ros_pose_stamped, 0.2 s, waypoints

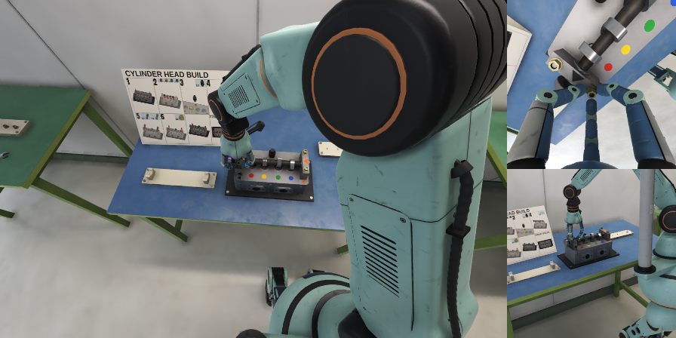R 378 288 163, -1 -1 -100, -98 -19 1, 20, tips 0 -18 146, 15 9 146, -16 9 147. Base. Camera 38 215 736, 49 3 -87, 7 -100 0
pose: {position: {x: 0.3785, y: 0.2883, z: 0.1633}, orientation: {x: 0.772, y: -0.635, z: 0.001, w: 0.007}}
gripper: {position: 0.0200}
thumb: {thumb_x: 0.0000, thumb_y: -0.0183, thumb_z: 0.1464}
index: {index_x: 0.0155, index_y: 0.0088, index_z: 0.1463}
middle: {middle_x: -0.0156, middle_y: 0.0088, middle_z: 0.1468}
base: {forward: 0.0000, left: 0.0000, turn_left: 0.000}

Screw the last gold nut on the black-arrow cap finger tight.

pose: {position: {x: 0.3785, y: 0.2883, z: 0.1633}, orientation: {x: 0.858, y: -0.514, z: -0.001, w: 0.004}}
gripper: {position: 0.0199}
thumb: {thumb_x: 0.0000, thumb_y: -0.0184, thumb_z: 0.1464}
index: {index_x: 0.0153, index_y: 0.0086, index_z: 0.1462}
middle: {middle_x: -0.0153, middle_y: 0.0082, middle_z: 0.1468}
